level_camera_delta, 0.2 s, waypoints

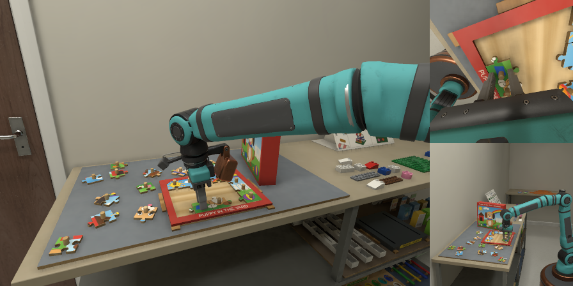R -33 363 565, 12 99 3, -28 0 96, 28. Camera 400, 0 31 95, 100 -1 0

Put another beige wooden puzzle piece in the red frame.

R494478498
